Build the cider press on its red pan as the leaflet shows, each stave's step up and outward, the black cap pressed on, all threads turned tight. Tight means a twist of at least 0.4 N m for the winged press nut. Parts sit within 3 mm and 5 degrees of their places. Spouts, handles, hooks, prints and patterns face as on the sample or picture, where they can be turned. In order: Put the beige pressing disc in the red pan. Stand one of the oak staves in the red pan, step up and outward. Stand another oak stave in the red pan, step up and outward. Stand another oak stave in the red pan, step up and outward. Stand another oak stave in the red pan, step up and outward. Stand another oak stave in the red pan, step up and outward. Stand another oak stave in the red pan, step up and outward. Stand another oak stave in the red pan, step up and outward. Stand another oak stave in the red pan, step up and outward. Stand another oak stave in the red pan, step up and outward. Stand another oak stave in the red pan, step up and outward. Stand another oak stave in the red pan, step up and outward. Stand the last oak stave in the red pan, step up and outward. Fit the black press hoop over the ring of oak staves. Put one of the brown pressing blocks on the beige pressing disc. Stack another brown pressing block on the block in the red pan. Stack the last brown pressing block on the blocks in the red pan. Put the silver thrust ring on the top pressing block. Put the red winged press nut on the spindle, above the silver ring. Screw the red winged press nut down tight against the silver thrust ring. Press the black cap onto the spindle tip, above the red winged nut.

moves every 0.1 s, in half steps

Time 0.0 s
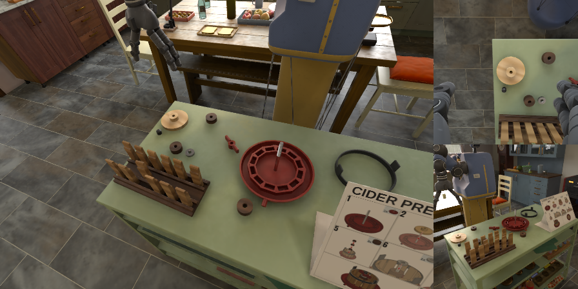C550 R437591433500600501590500456152t500408677i515590678m485590678e442462534

R503496502
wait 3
R502498504
R502498504498502499500
R501496506
R501496508498500499500
R501496508500500497500
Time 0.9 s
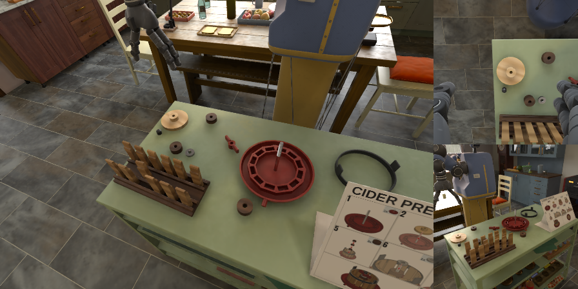C550 R437591434501600500589499455152t500408677i515590678m485590678e441463536

R501496508500502497500
R501496508498502496500
R502498511498502496500
R504498512498502496500
R504496512498502496500
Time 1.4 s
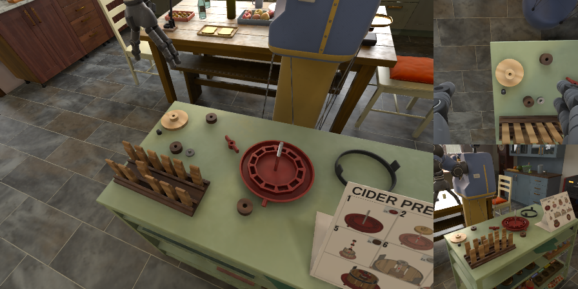C550 R436592436505600498589495454152t500408677i515590678m485590678e439466541

R502496514498502496500
R502498514496502495500
R502498514496502495500
R502498514496502495500
R505500513496502495500
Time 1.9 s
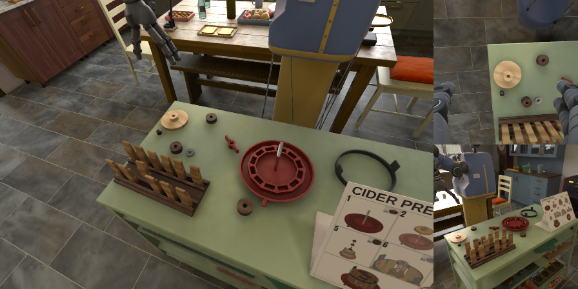C550 R436592439510599495587489452152t500408677i515590678m485590678e437470549

R505500513496502492500
R507500515496502492500e484538533
R507502515496502492500e484540533
R508502516496502492500e485538531
R510502514496502492500e487538532
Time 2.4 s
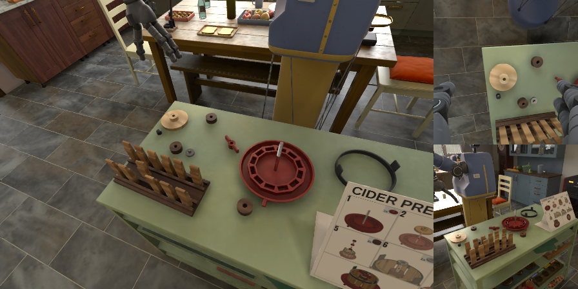C550 R438593443517598490585480451152t500408677i515590678m485590678e434479558

R511502513494500491500e487542532
R511504513495500489500e487544532
R512504511495500489500e486546534
R515506510495502489500
R517506510494500491500
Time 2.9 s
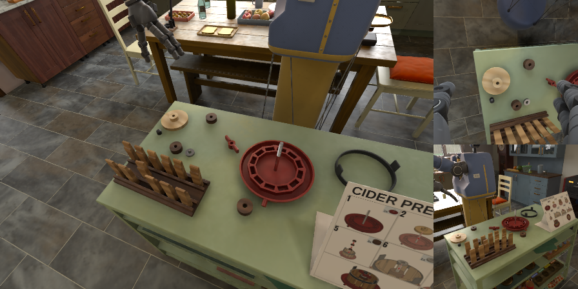C550 R440595446526595485582470452152t500408677i515590678m485590678e431490567

R519506508493500490500
R520506507494500488500
R520506507494498488500e487558525
R521506505494498488500e485566524
R520506502492498487500e487568525
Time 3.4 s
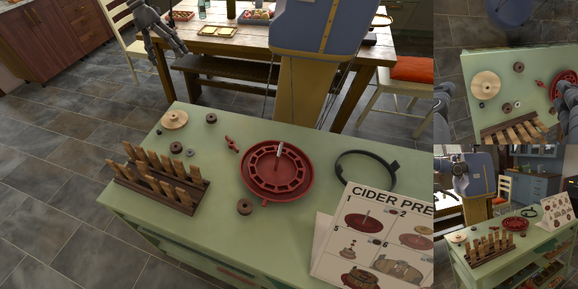C550 R445597447536591479579458455152t500408677i515590678m485590678e428505575

R519506501492500487500e491560523
R519506501495502487500e491556516
R514504500497502490500e491552513
R509506501499502492500
R506504502499502492500
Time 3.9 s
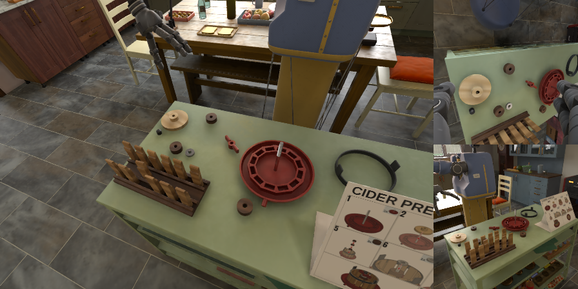C550 R449599447546585475573448456152t500408677i515590678m485590678e426519579

R506504502499504492500e495544514
R507504500497504493500e496548509
R507504497499504492500e494544508
R507504497499502492500e495538504
R510504497499502492500e496538502
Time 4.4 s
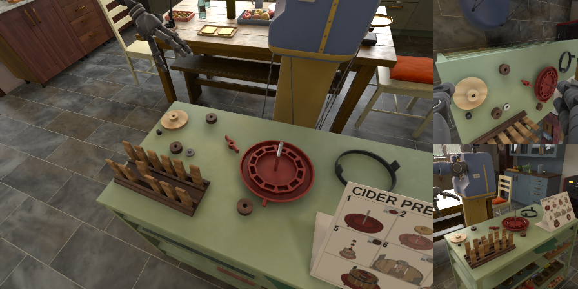C550 R450601447551581472568441455152t500408677i515590678m485590678e425530581

R512506494499502492500e496538499
R511504491500502493500e493538493
R513504489500500493500e490538493
R515504489499500492500e494536491
R516504487499500492500e493538490
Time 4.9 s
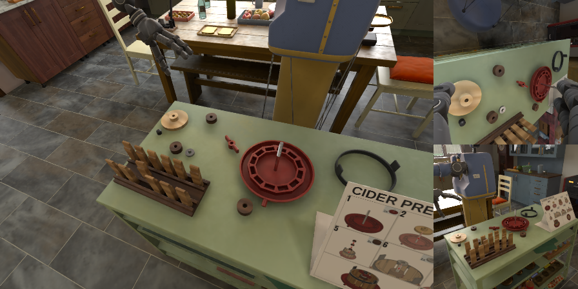C550 R453603445557577470562436455152t500408677i515590678m485590678e423541580

R518502486499500492500
R519504484501500491500
R519500484501498491500
R521500481500498493500e491534479
R521500481500498493500e492522480
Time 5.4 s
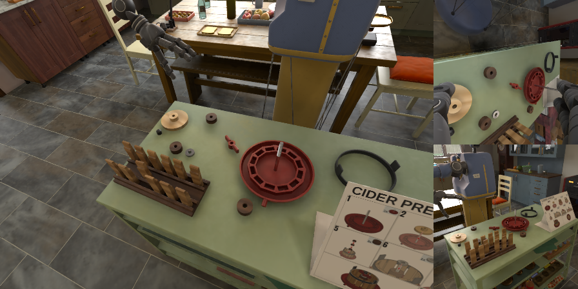C550 R457604440563572471557431455152t500408677i515590678m485590678e421551574

R522498479500496493500e490522473
R523498477499496494500e491528471
R527498472497494493500e490534466
R529498469496492495500e489530460
R533498464492488497500e490526459
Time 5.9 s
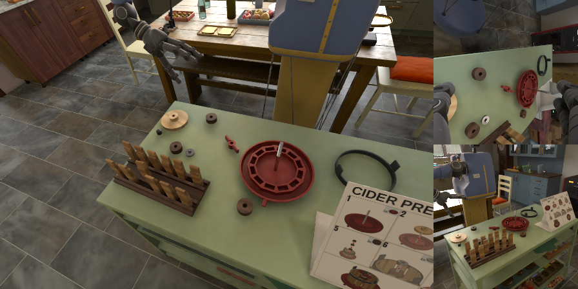C550 R464604433569567473555427459152t500408677i515590678m485590678e418559565

R538498456488484499500e490528451
R541498448483480500500e489530443
R546496442480478501500e489528436
R550496440479478502500e488524430
R550496440480476503500e492522428
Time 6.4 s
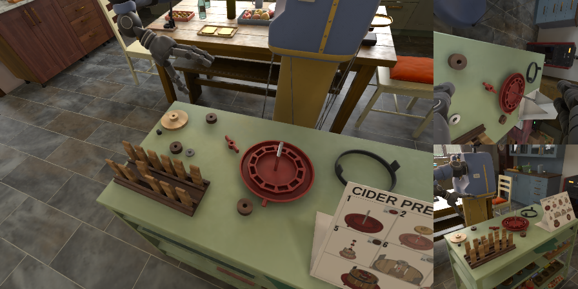C550 R475604418574564477561423481152t500408677i515590678m485590678e415567548

R550494443480476503500e494514432
R550492447480478503500e495508435
R547492450482480504500e495500438
R545494454485480504500e496496436
R542494454485480504500e498494437
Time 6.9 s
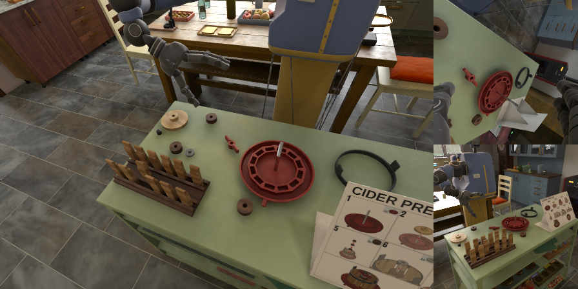C550 R487603404576563483564424508152t500408677i515590678m485590678e413568527

R543494457485480504500e498488437
R543494457487480505500e501486437
R542492458487482505500e501484440
R541494460488482506500e503476443
R540492464488482506500e503472443
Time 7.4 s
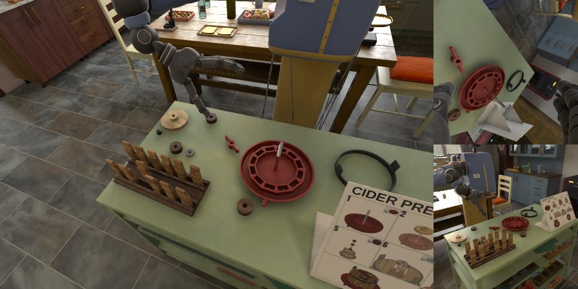C550 R498602392576564489564429529152t500408677i515590678m485590678e413564509

R540492464487480508500e506470443
R537492465487482508500e504468442
R536492467489482509500e509468445
R535490468489482509500e509462445
R532492469490482510500e512456445
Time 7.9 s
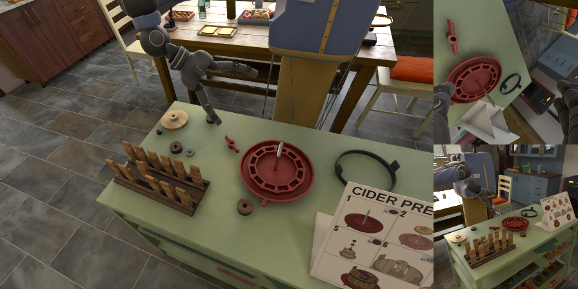C550 R507601383573568495561438549152t500408677i515590678m485590678e415555493

R531492470490482510500e514456446
R528490474490482510500e511456449
R526490474490484510500e515454454
R525492476490484510500e516452457
R522492476489484512500e516452460
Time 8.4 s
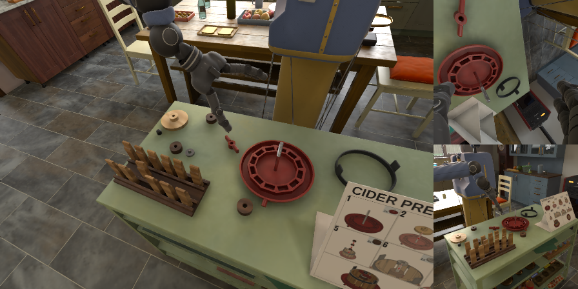C550 R514600375567574501557448564152t500408677i515590678m485590678e419542479

R519490477491484513500e520446458
R518490478491484513500e521446461
R515490479491484513500e521446463
R511490481492486511500e523444467
R508490481494486513500e523448467
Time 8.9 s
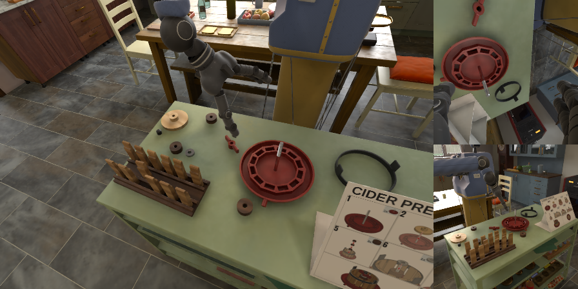C550 R517598369558581504551460576152t500408677i515590678m485590678e425526469

R505488482492486514500e525448468
R505488482492486514500e525446471
R503488482494488513500e526448474
R502488484494488513500e527448475
R499486484494488513500e528448478
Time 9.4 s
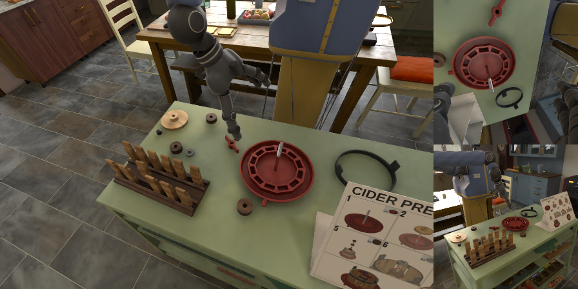C550 R516596364547588505545470584152t500408677i515590678m485590678e432512461

R498486486495488514500e528448481
R495486487495488514500e530448482
R492484487495490514500e529450484
R490482486495490514500e526452487
R489482487495490514500e528452488
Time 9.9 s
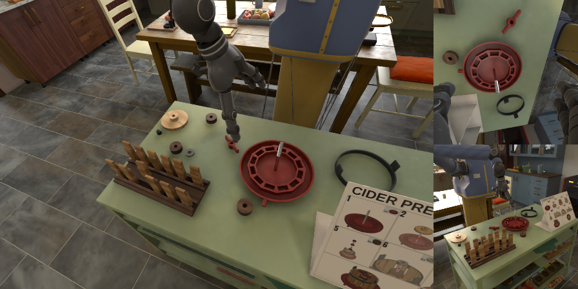C550 R514593359536593506539479590152t500408677i515590678m485590678e440497457

R488484489495490514500e527458490
R488482489495492514500e529456491
R488480489496492512500e529456494
R487480491496492512500e527460492
R486480492496492512500e526462494
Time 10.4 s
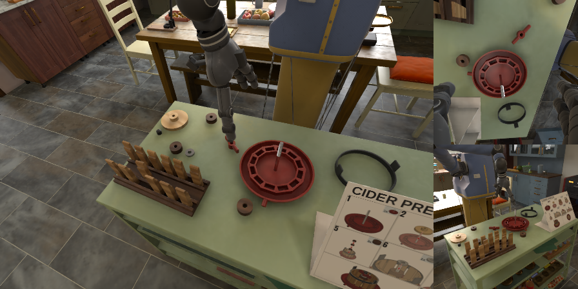C550 R509588356525597505533487594152t500408677i515590678m485590678e447485455

R486480492496492512500e526462494
R486480492497494510500e526466494
R486480492497494510500e525468496
R487480494497494510500e524470497
R487480494497494510500e524472497
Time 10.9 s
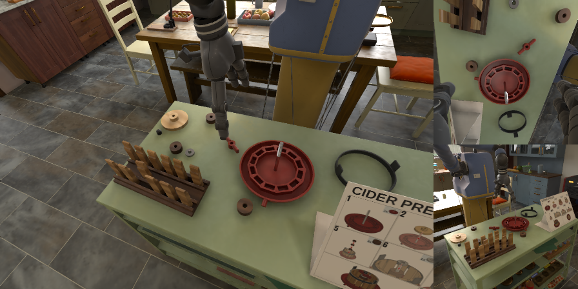C550 R504584354516599503528492596152t500408677i515590678m485590678e454475455

R486480495497496510500e523474499
R486480495497496508500e520474499
R488480496497496508500e518478498
R488480496499496509500e520480497
R490484497499496509500e520482497
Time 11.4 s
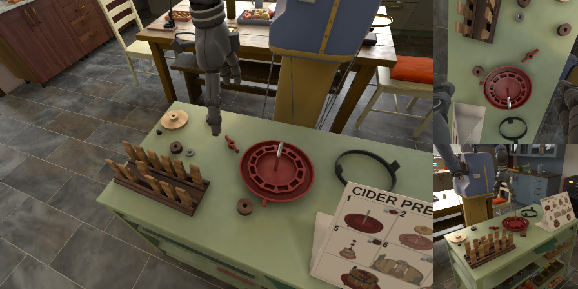C550 R499579352508600502524496597152t500408677i515590678m485590678e460467455

R491484496498496506500e517482497
R492484497498498506500e514486498
R493486500498498506500e514488498
R493486500499498504500
R494486498499498504500
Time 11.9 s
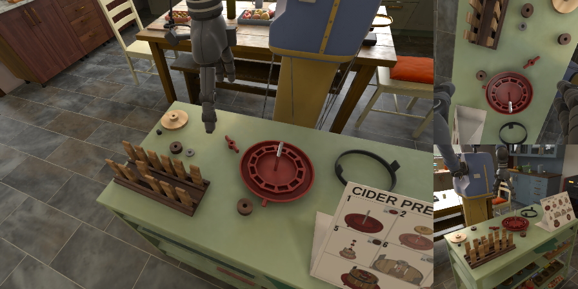C550 R496576351503600501522499598152t500408677i515590678m485590678e464463456

R496488499499498504500
R497490500499498504500
R497492500
R500494500e507496497
R502494501499500502500
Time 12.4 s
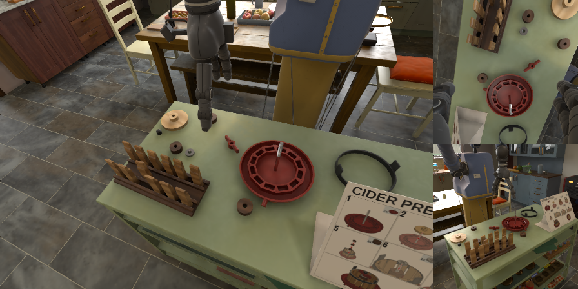C550 R494574351501600500520500598152t500408677i515590678m485590678e466461456

hold
hold
hold
R503498500
hold
R504496501
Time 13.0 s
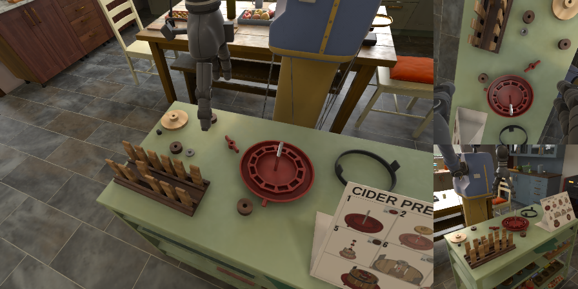C550 R494574351500600500520500598152t500408677i515590678m485590678e466460456

R506494502
hold
hold
hold
R514500488500498500500
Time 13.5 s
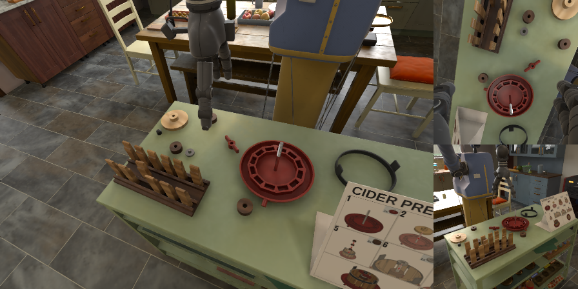C550 R494573351500600500520500598152t500408677i515590678m485590678e466460457

R528500471500494500500
R546502449502492501500
R557506433502490501500
R565508421499488502500
R569506419497488500500e566516424
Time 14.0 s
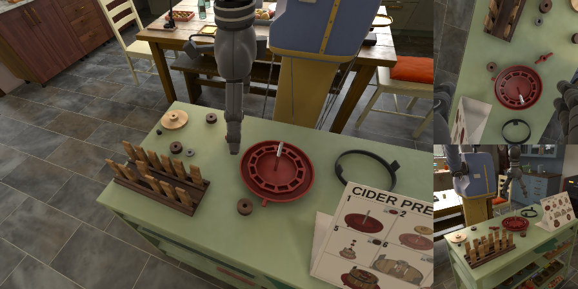C550 R508575333500600501511499599152t500408677i515590678m485590678e478462441

R568506421498488499500e573518424
R567506420497488500500
R571508418497490500500
R569508419499490502500
R569508416499488502500
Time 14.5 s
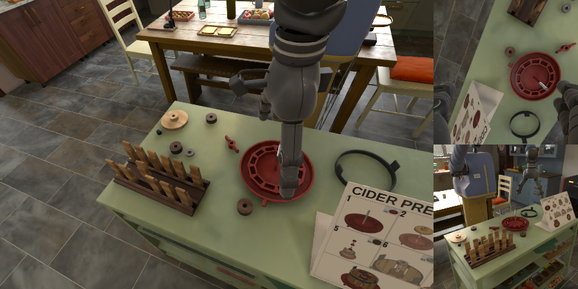C550 R526578311500600501501499600152t500408677i515590678m485590678e500467422

R571508418498488499500
R569506419497488500500
R565506421497488500500e596560431
R562506426497490500500e596566433
R552508437499490502500
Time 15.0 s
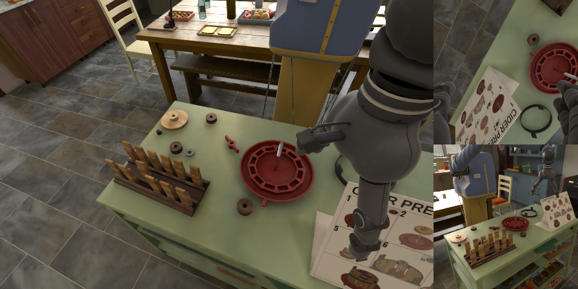C550 R543580289500600501490499599152t500408677i515590678m485590678e527480404

R541504453497490500500
R528500471497494500500
R511498488
hold
R499498504
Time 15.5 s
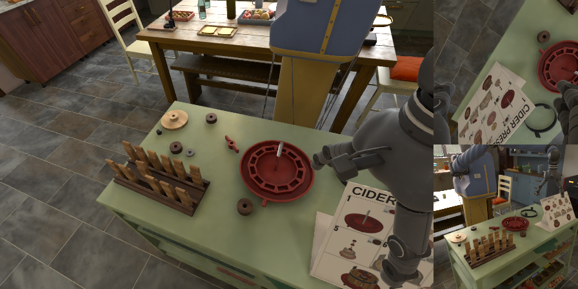C550 R548581283500600500486500599152t500408677i515590678m485590678e539486399

hold
R499498504t500504500i500496500m500496500
R491504516500508500500t500512500i500488500m500488500
R480510532500516500500
R461518556500526500500t500510499i500490499m500490499
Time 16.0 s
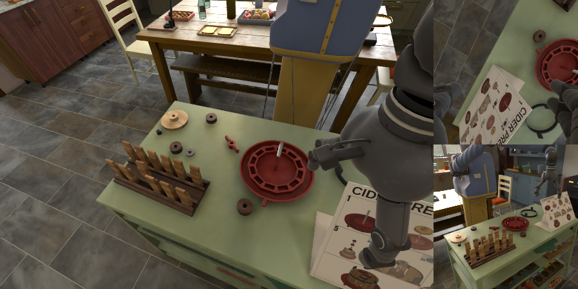C550 R545583288500600500494500600136t500420677i515578679m485578679e532484401

R444524576500532500500t500508499i500490499m500490499
R436526587500536500500t500507500i500489500m500489500
R438528588501536498500t500506500i500488500m500488500
R438530588501536498500t500506500i500487500m500487500
R439530587501534498500t500507500i500488500m500488500
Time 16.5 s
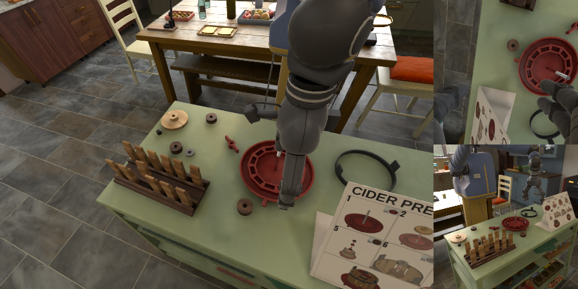C550 R527591311500600499528501596108t500430677i515561678m485561678e497481414

R438530588503536500500t500508500i500488500m500488500
R437530585503536500500t500508500i500488500m500488500e408516550
R438530584503536500500t500509500i500488500m500488500e412516555
R440528585501534498500t500509500i500489500m500489500e414520556
R437528585503534500500t500510500i500495500m500495500e416524560
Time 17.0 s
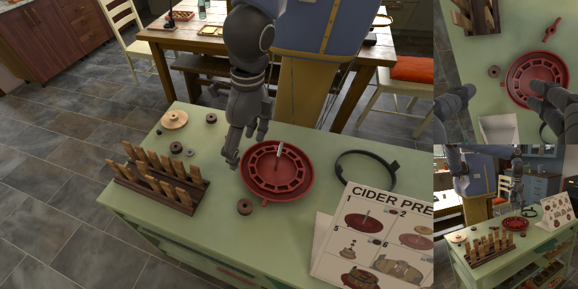C550 R509600334500600499558500582078t500443677i515544678m485544678e469484431

R437530585503534500500t500510500i500496500m500496500e420526561
R437532585502536501500t500511500e422526565
R439530587502536501500t500502500i500497500m500497500e427524568
R439530587503536500500t500512498i500488498m500488498
R437530585501534498500t500501500i500499500m500499500
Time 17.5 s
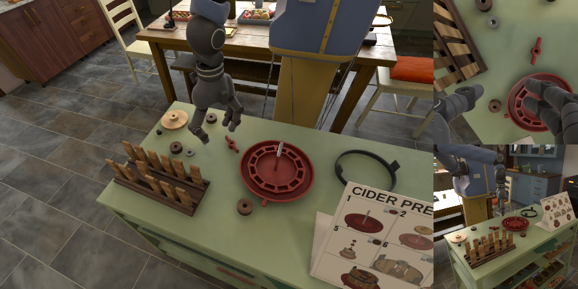C550 R492609357500600500582500558057t500457676i515536677m485536677e448491450

R437530585500534500500t500513498i500493499m500493499
R437530585502536501500t500500501i500505501m500505501e441530576
R437530585503536500500e449526576
R440528585503534500500
R439528587502534501500
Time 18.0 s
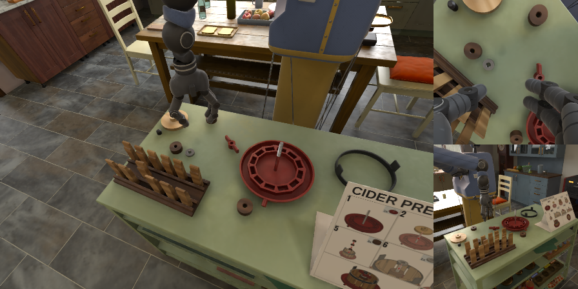C550 R474618381500600500596500528059t500458677i515540678m485540678e431498473

R436530587502536501500
R437530585500536500500i500501500m500501500e458538590
R437530585500536500500e464534592
R438530584502534501500e467536592
R438530584502536501500e470542591
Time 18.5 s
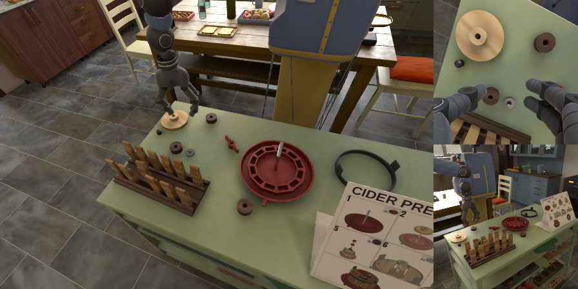C550 R456627404500600500600500494060t500458677i515540678m485540678e420508499

R438534584502536501500e473544594
R439536582500536500500e480546591
R445540574500534500500e483546586
R456540562502532501500e487544567
R471536541502528501500e492532543
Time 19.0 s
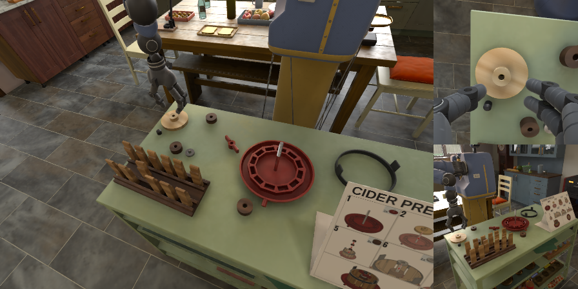C550 R441638423500600500593500463060t500458677i515540678m485540678e414520522

R485528521502520501500
R497514508
R503502502500502500500
hold
hold
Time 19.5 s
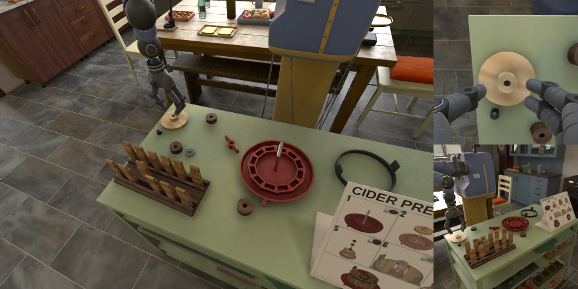C550 R439641425500600500590500457060t500458677i515540678m485541678e414522525

hold
hold
R503510500t500505500i500495500m500495500
R504522501
R503532502t500505500i500495500m500495500
R502536501t500505500i500495500m500495500
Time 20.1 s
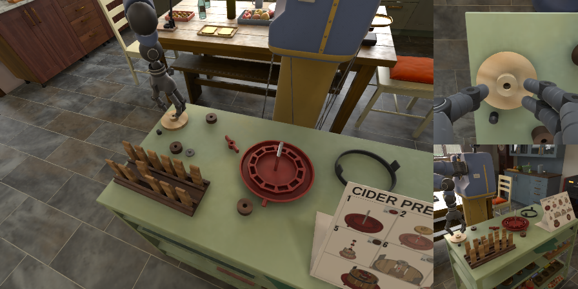C550 R439646425500600500590500457051t500463677i515536678m485536678e414524523

R503532500499502502500t500506500i500495500m500495500
R503520500t500506500i500495500m500495500
R503510502t500506500i500495500m500495500
Rt500506500i500495500m500495500
Rt500506500i500495500m500495500
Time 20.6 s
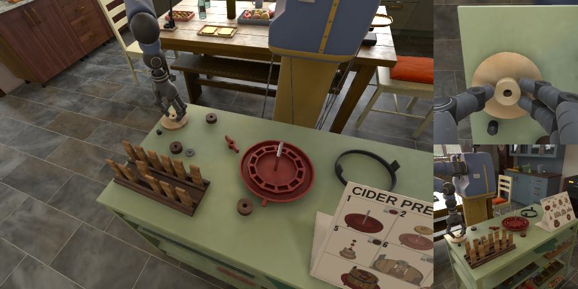C550 R439652425500600500590500456035t500471677i515529678m485529678e413526522

Rt500506500i500495500m500495500
Rt500500499i500499500m500499500
Rt500508497i500495498m500495498
Rt500515494i500489496m500489496
Rt500521492i500485495m500485495
hold
Rt500519493
R504494501
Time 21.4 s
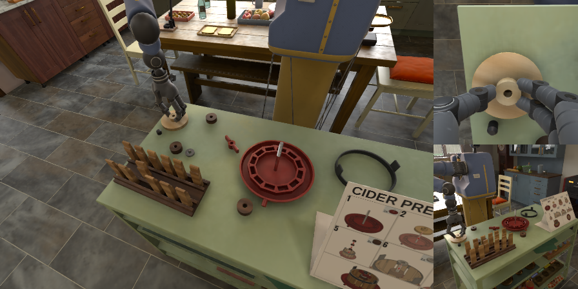C550 R439652425500600500590500456028t500475676i515526678m485526678e413527522

R502492501
R502492501
hold
hold
R504480501e502490501
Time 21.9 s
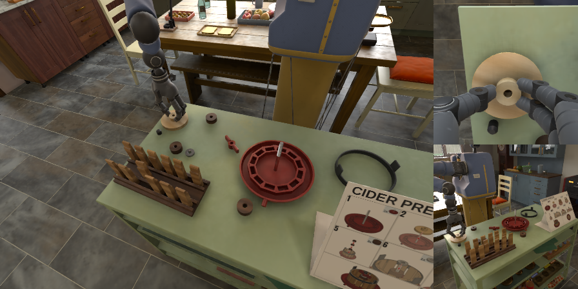C550 R439651425500600500590500456028t500475676i515526678m485526678e413526523

R510464497
R531448480
R551442465
R566442451e510464441
R575448445e514462429
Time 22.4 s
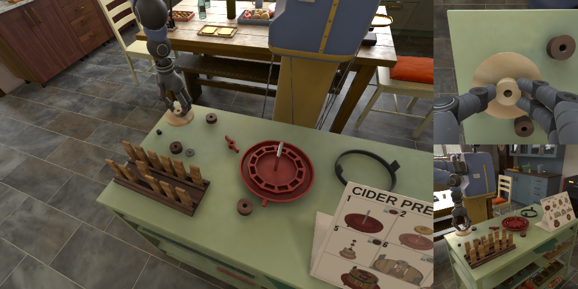C550 R451638417499600500590500456028t500475676i515526678m485526678e415519515

R580452442501498498500e516462426
R579456443e518466427
R580458442e520470423
R582460443e523472423
R580460442498500499500e527474424
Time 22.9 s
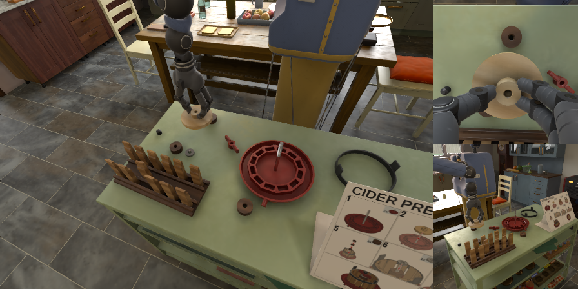C550 R472628401500600500590500457028t500475676i515526678m485526678e421509492

R580460442e530474426
R580458442e533474425
R582458443e535474427
R583458441e538478426
R581462445e541478428
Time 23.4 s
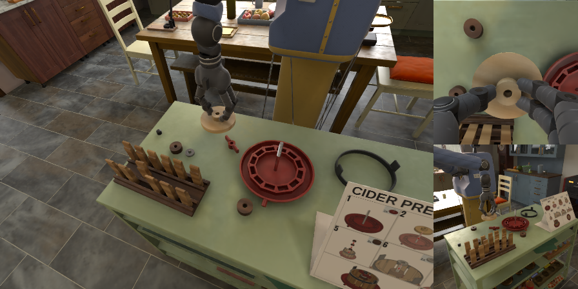C550 R494618384500600500590500457028t500475676i515526678m485526678e431500471

R579460443e544476431
R580458442e546478432
R582460443e547482433
R583460441e559460437
R580462442498500499500e570444442
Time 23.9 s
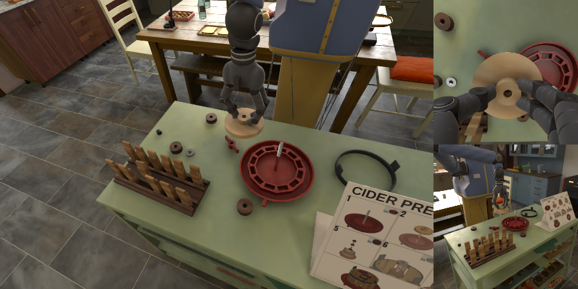C550 R515608368500600499590500457028t500475676i515526678m485526678e446491451

R583462441e570456442
R582468443e562482441
R580478442e558494438
R571496448e552506441
R559512458e541516448
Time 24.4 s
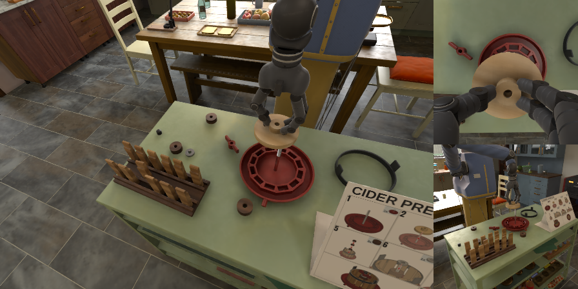C550 R535604353500600499590500456028t500475676i515526678m485526678e465484434

R536520477498500499500e521520466
R517522490e504520483
R506512499
R503502502
hold
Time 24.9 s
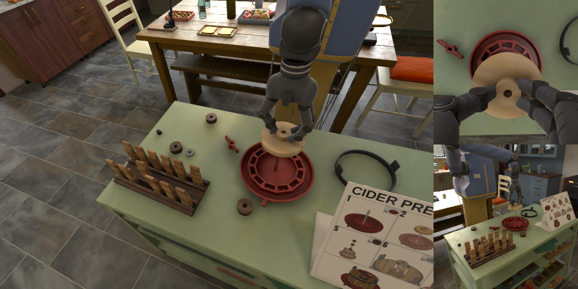C550 R538608351501600499590499456028t500475676i515526678m485526678e468487429

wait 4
R502498501
hold
hold
hold
R502498501
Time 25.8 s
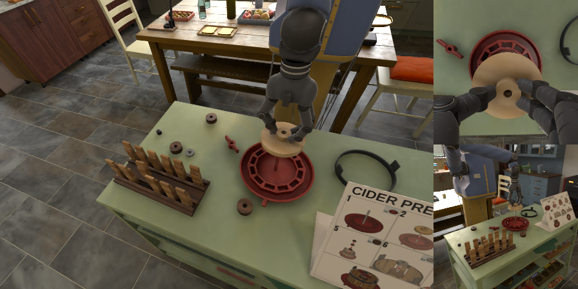C550 R538608350501600499590499457028t500475676i515526678m485526678e468488429

R502502501
R502506501
R502506501
R503506500
R504506501
